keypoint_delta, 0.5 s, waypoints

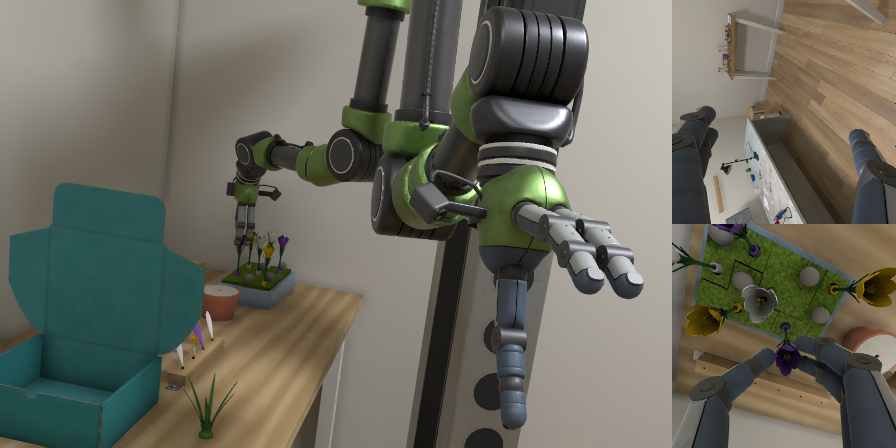R -185 389 1682, -1 100 -1, 29 -1 -96, 19, tips 0 -17 145, 12 19 146, -12 19 147. L 157 145 426, 7 56 -83, -7 83 56, 126, tips 0 75 145, 12 -74 147, -12 -74 147. Base. Camera 534, 2 19 98, 99 -12 0

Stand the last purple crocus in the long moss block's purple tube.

R500499500501499496498499505t500499500i500499500m500499500 L500500500
